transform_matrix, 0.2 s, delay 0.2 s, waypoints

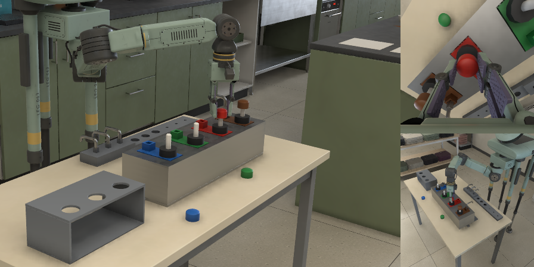R 734 16 185, 1 0 -100, -69 -72 -1, 34. Base. Camera 1715 -1606 753, -51 79 -32, 83 56 5
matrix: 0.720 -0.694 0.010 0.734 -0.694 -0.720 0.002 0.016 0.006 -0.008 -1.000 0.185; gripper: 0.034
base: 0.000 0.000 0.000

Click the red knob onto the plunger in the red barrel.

matrix: 0.713 -0.701 0.000 0.733 -0.701 -0.713 -0.001 0.015 0.000 0.001 -1.000 0.185; gripper: 0.050
